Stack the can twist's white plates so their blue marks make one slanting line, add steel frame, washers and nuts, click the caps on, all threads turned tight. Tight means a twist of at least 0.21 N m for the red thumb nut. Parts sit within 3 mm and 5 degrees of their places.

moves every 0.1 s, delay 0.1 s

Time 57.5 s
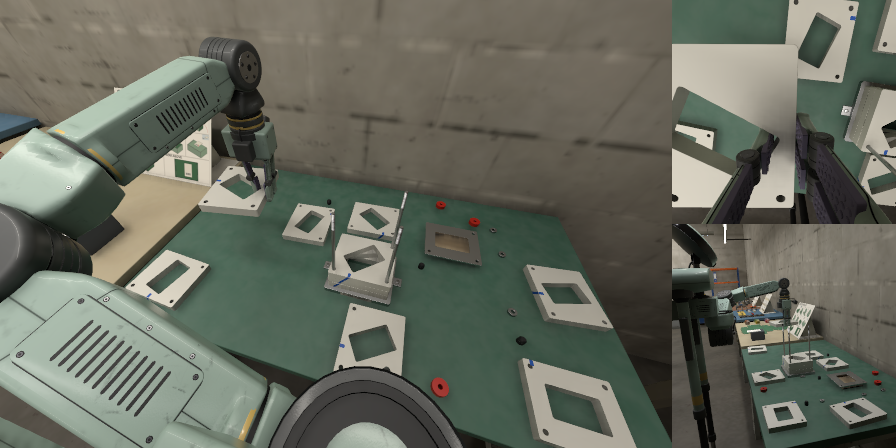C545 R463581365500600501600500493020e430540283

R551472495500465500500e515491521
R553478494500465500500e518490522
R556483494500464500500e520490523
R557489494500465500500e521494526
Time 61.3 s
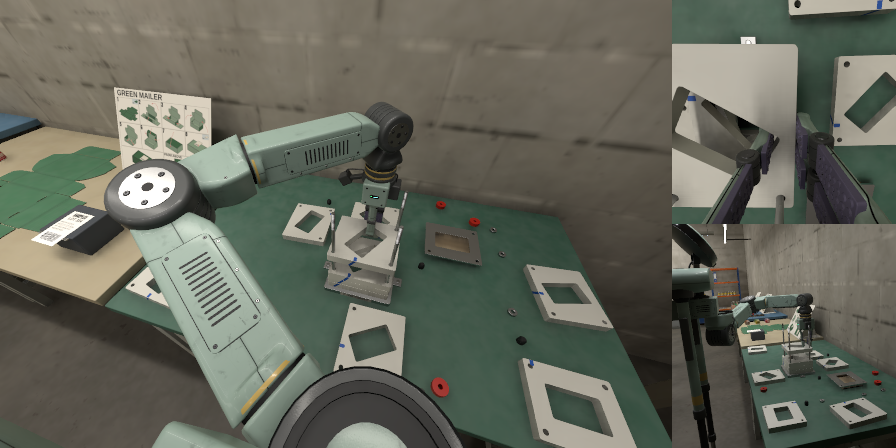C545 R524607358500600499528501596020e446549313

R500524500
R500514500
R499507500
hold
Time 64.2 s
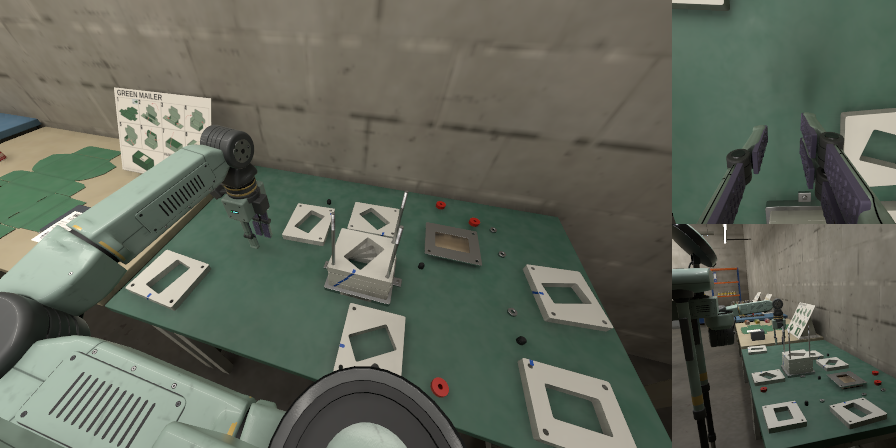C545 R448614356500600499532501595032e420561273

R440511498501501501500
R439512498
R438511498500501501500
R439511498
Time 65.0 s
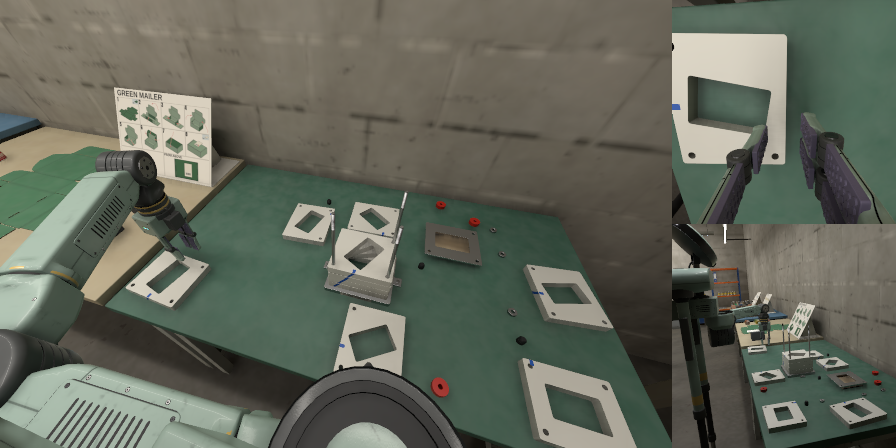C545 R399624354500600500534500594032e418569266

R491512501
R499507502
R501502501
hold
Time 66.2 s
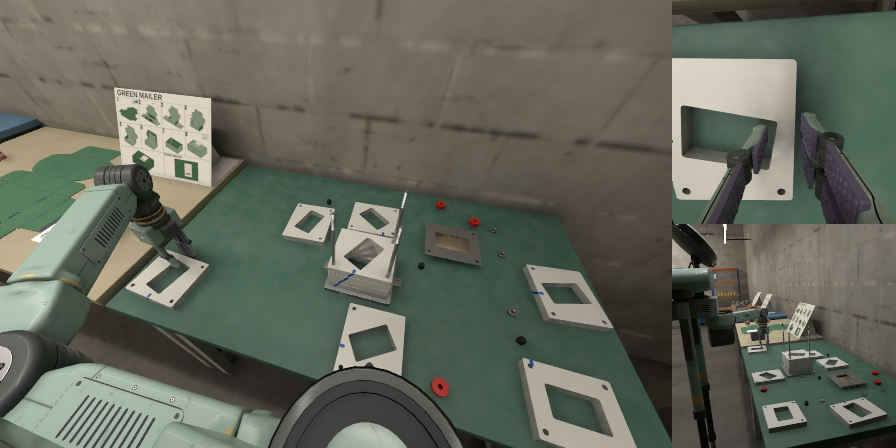C545 R395632354500600500534500594032e417572267

R501509500
hold
R500501500
R500501500500500500468
hold
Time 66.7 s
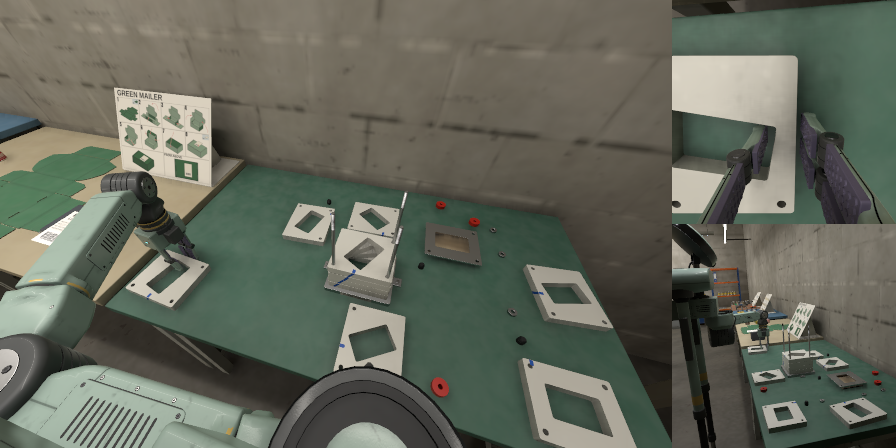C545 R395635355500600500535500594032e417574267

hold
hold
hold
hold
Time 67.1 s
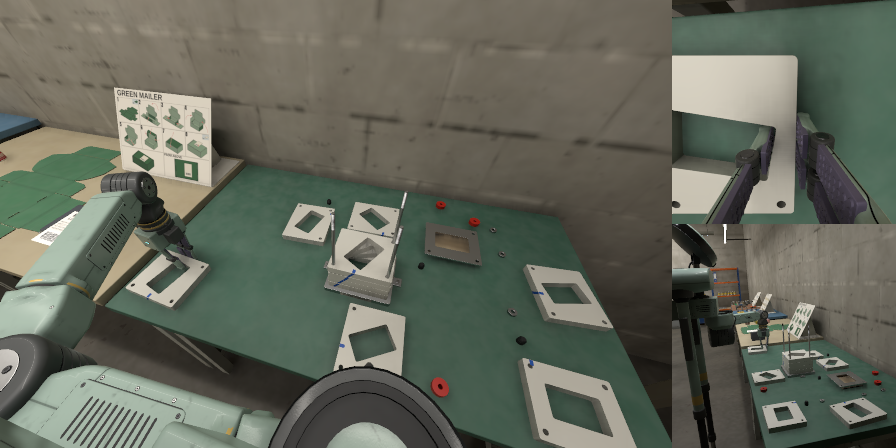C545 R395635355500600500535500594020e417574267

hold
hold
hold
hold
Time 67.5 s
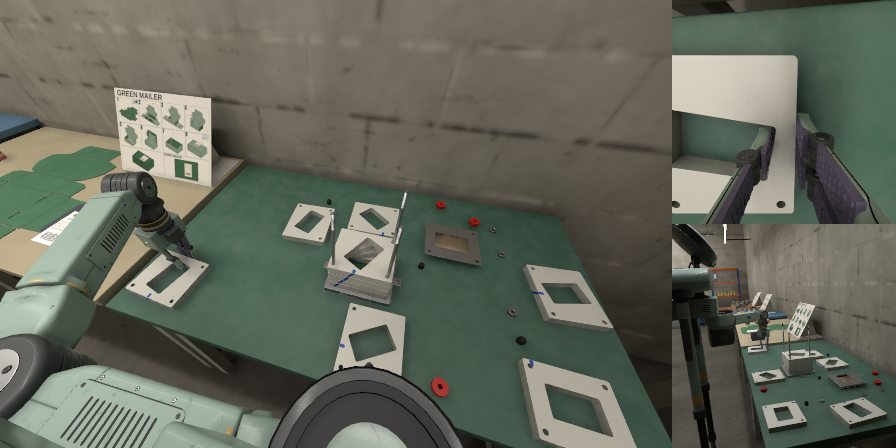C545 R395635355500600500535500594020e417574267

R500496500
R500490500
R502480500
R507471501
R520464501
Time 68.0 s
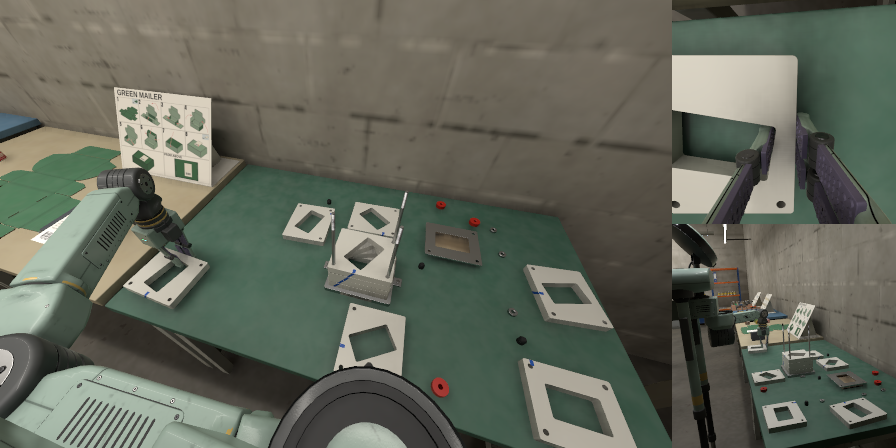C545 R396632354500600500535500594020e417572266

R532462501
R543460501499499500500
R546461502e503482501
R548462502e503485503
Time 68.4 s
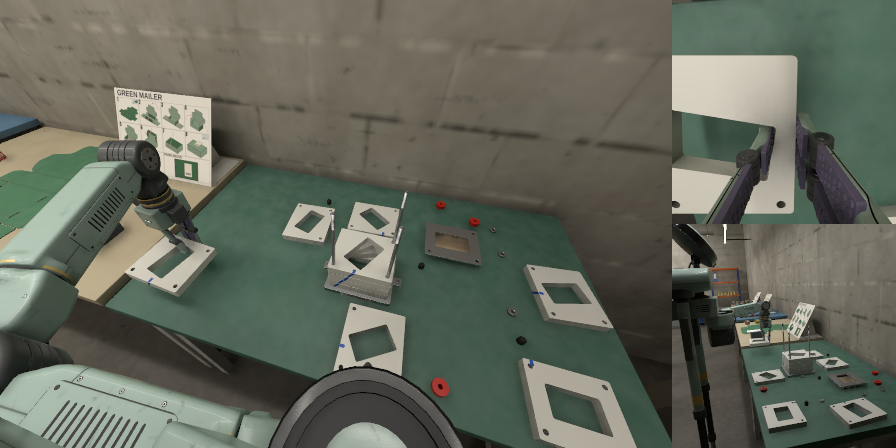C545 R408616355499600501534500594020e418564265

R549461502499499499500e504483505
R549460502e507472507
R548462502e511462507
R548462502500500500500e512464509
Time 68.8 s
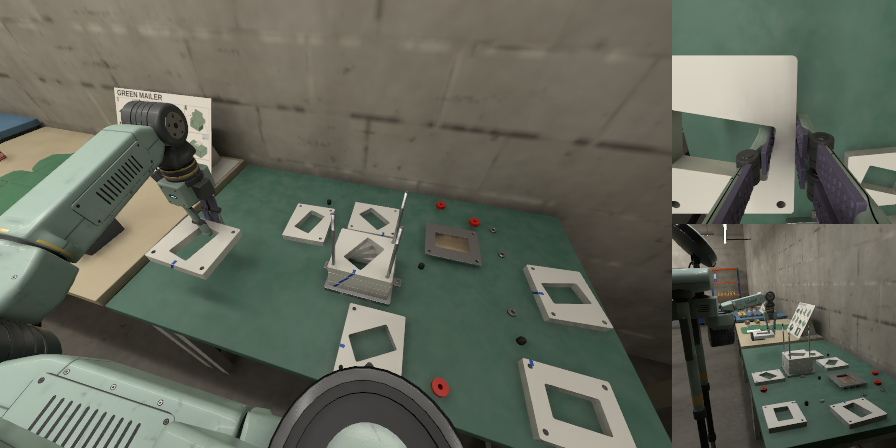C545 R428600356500600500533500594020e420556267

R549460502500499500500
R549461502
R549462503
R552464503e513485522
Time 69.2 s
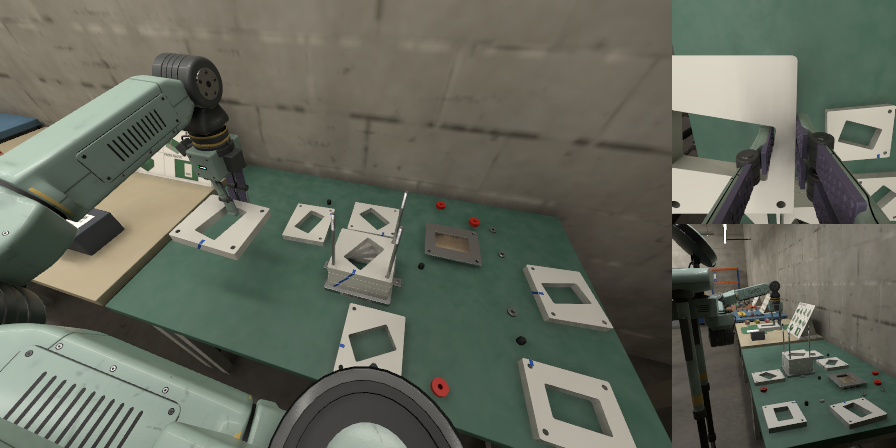C545 R448584356499600501532500595020e425543271

R551469502499499500500e511496527
R552475502e512500531
R554479502e515498531
R557484502500499499500e518492529
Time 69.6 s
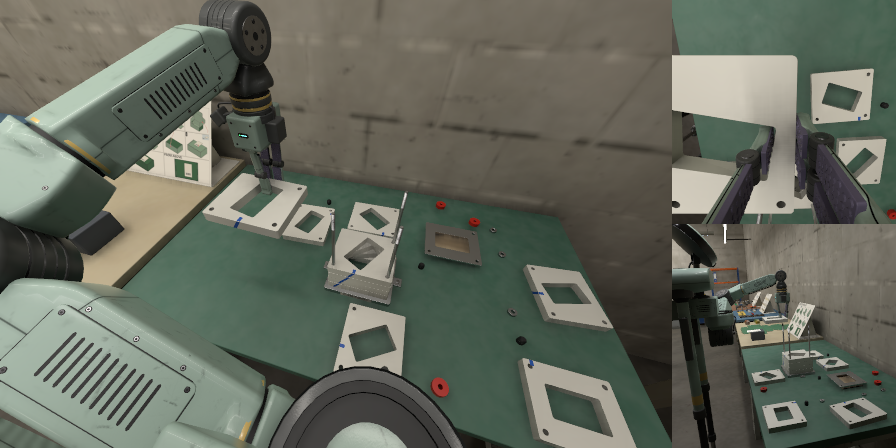C545 R470571357499600500531500595020e430539282

R558489502e520493530
R560493503e523493532
R560497502499500500500e526494533
R560499502499499500500e528496533
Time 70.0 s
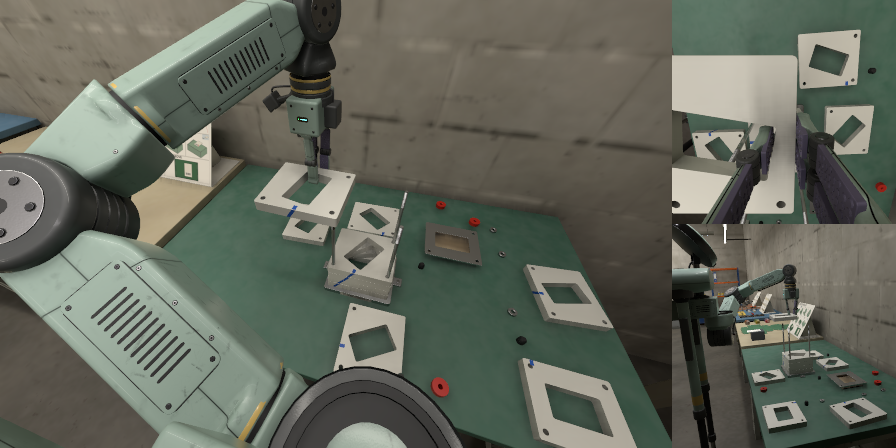C545 R495565358500600501530500595020e438535295

R556501502e528496530
R544503502
R531505501
R516506500
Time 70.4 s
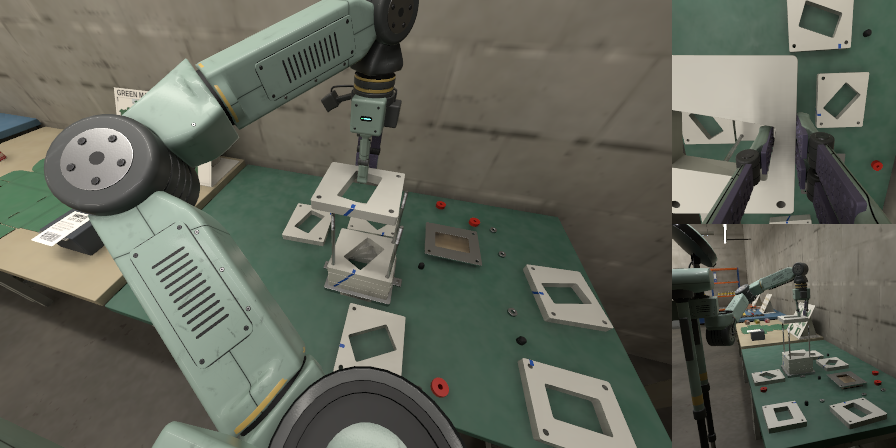C545 R518566359499600500529500596020e450533307

R505505500
hold
hold
R500499500
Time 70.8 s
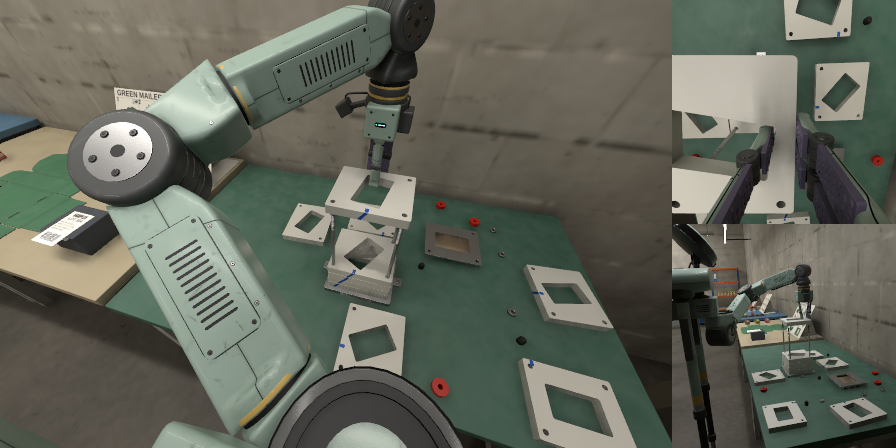C545 R522568359500600500529500596020e452533309

hold
R500500500
hold
R500501500
R500502499499499500500
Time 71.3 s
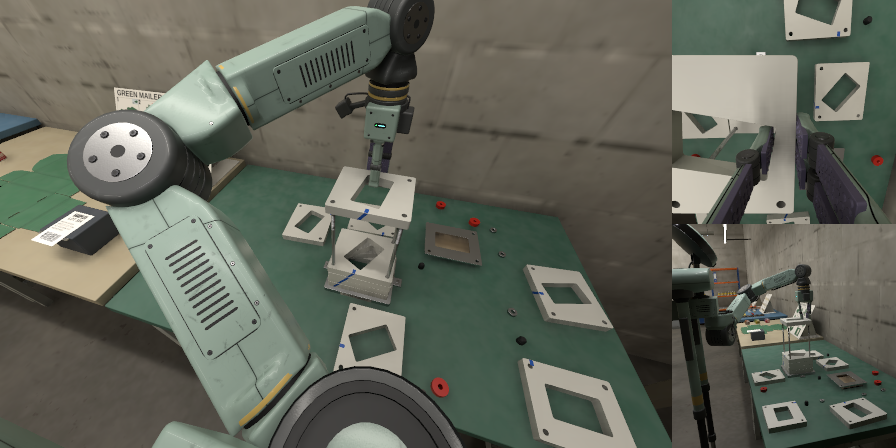C545 R522569359500600500529500596020e452534309

R500504499
R500506499
R500506500
R500504500
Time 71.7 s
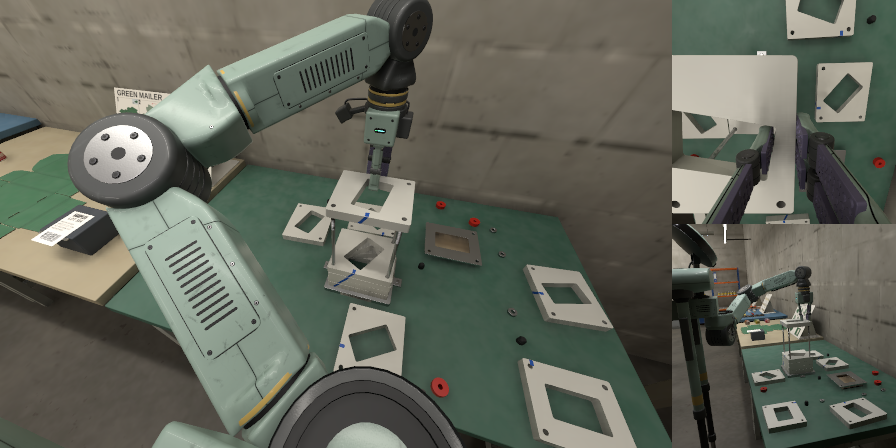C545 R522571359500600499528501596020e451534309

R500502500
hold
R500500500
hold
hold
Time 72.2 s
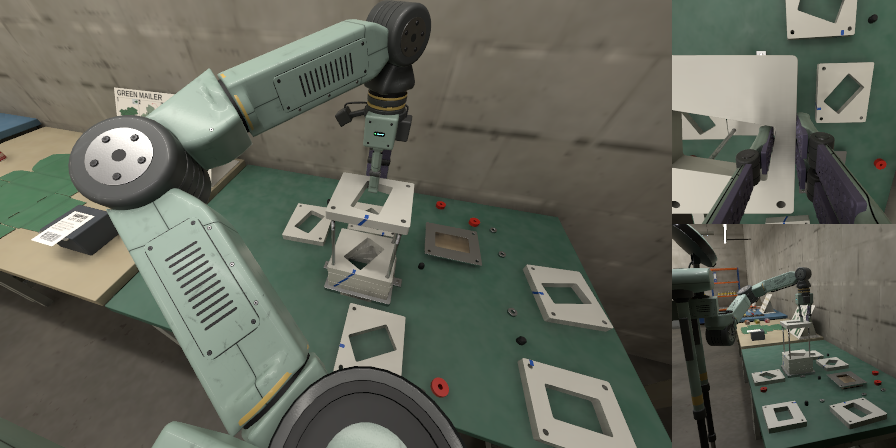C545 R522572359500600500528500596020e451535309

hold
hold
hold
R500499499
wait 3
R500503500
R500508500
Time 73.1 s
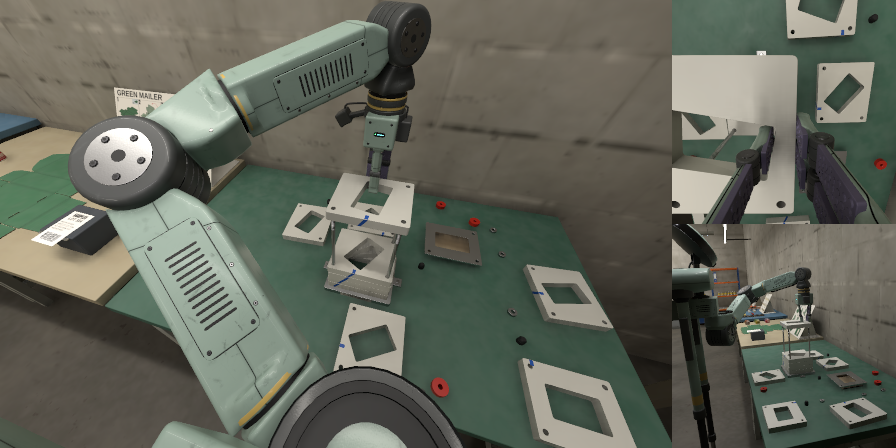C545 R522572359500600500528500596020e451535309

R500517500
R499525500
R500533500
R500539500
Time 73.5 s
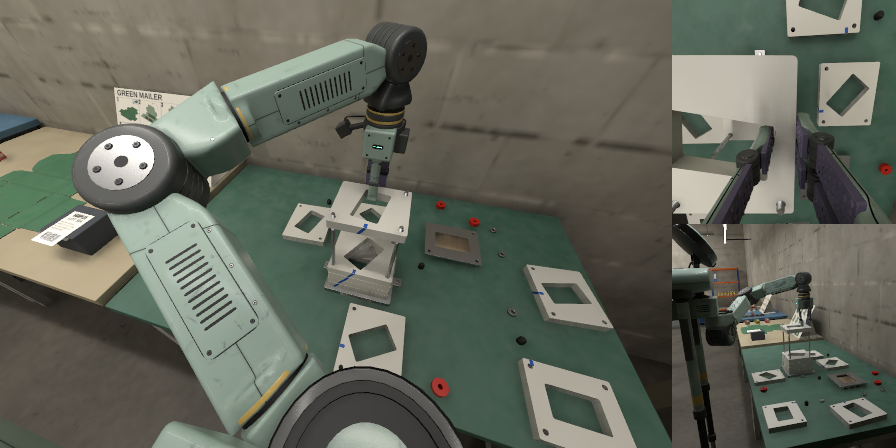C545 R522579359500600500528500596020e449538309

R500542499e493520504
R499542499e493522504
R499540500e495521505
R500536500
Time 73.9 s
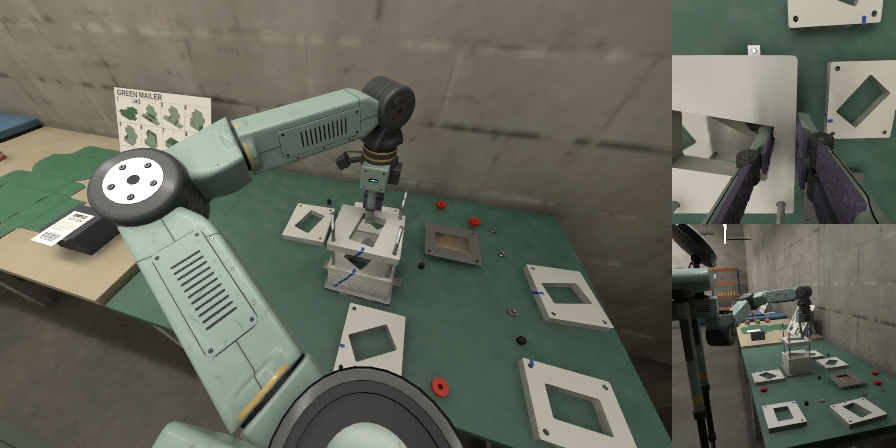C545 R522597359500600500528500596020e446546311

R500529500
R500519500
R500511500
R500505500
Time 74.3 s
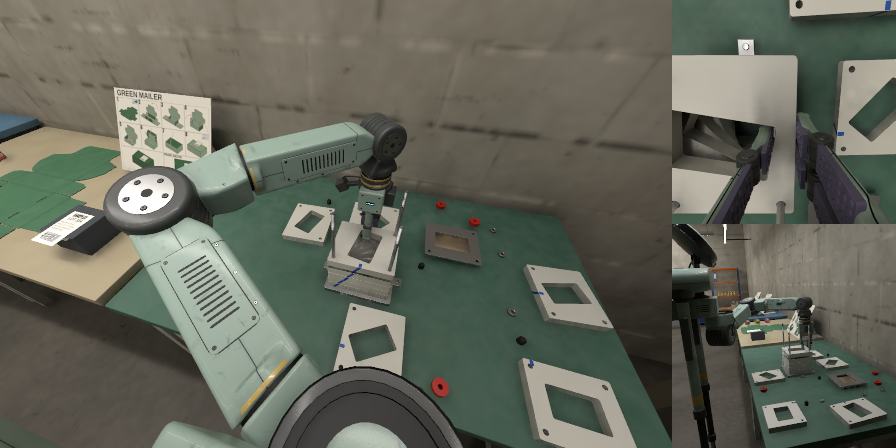C545 R522610359500600500528501596020e445552312

R500501499
R500501499500500501510
R500501500500500501509
hold
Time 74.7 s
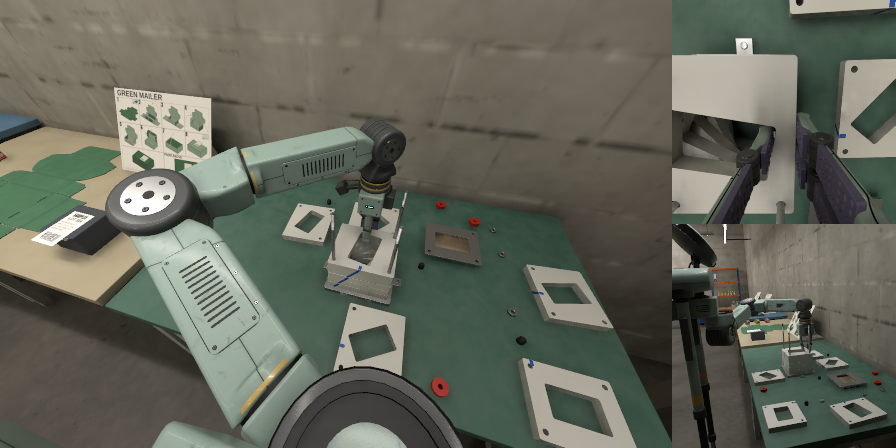C545 R522612359499600500528500596021e445553312

hold
hold
hold
R500492499
R500481499
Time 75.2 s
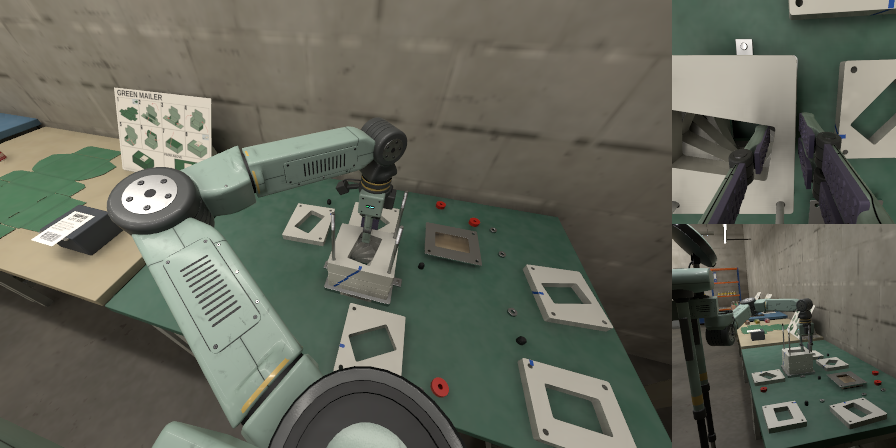C545 R522612359499600500528500596029e445552313

R500462500
R500447501
R500439500
R501437499e510475496
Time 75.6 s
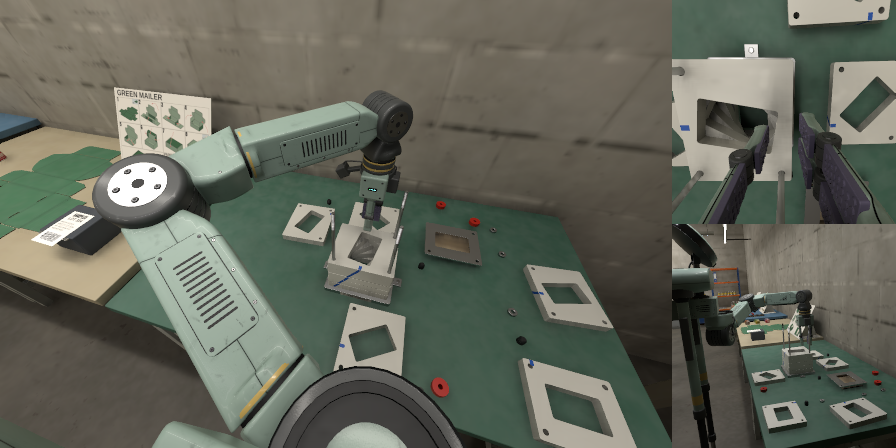C545 R522597359499600500528500596029e447545311

R508443498500502500500
R517452496500505500503
R532466492500508500500
R544479489499511500500
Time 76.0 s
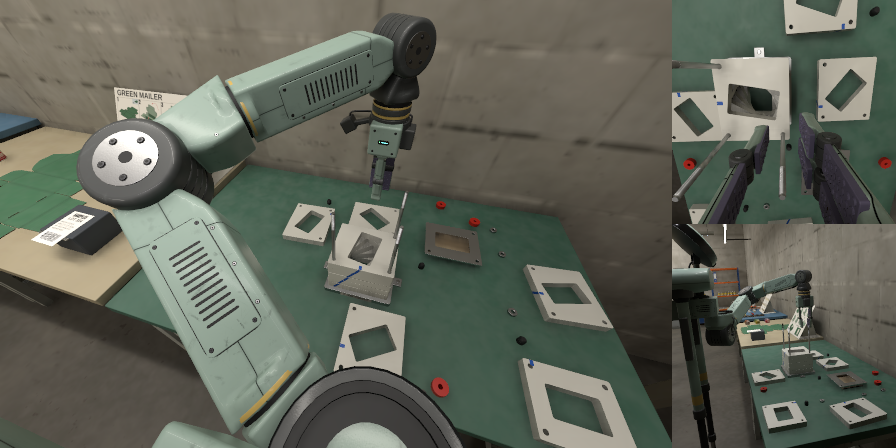C545 R525573358499600500531500595029e452535310

R556490486499515500500
R560497485500516500500
R563499484500517500500e545497523
R564498483500517499500e549499522
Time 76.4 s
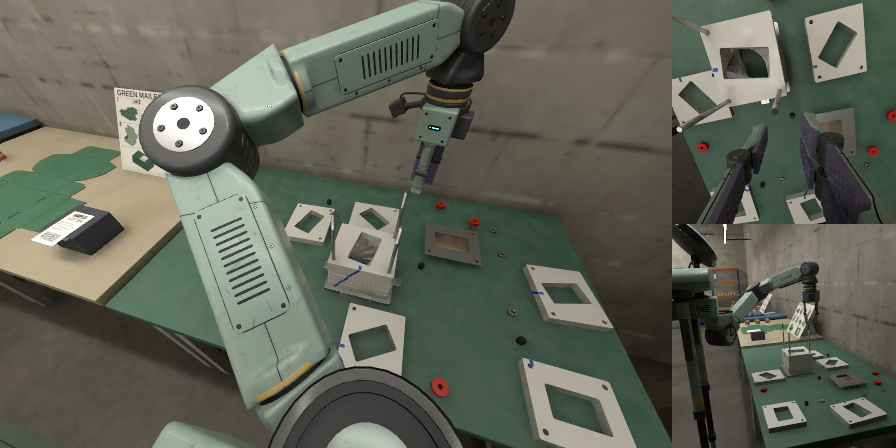C545 R547567352499600500549501587032e467530318

R563499484500516499500e550499518
R563499484501516499500e553499514
R564500484501517499500
R563503484500517499500
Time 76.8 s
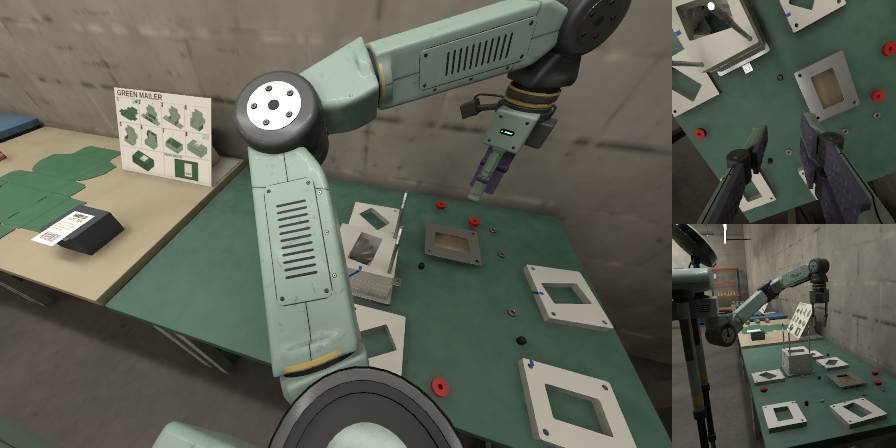C545 R574567345499600500569501573032e490529326

R559509485500517499500
R557515486500517499500
R554522487500517499500
R553528487500517499500
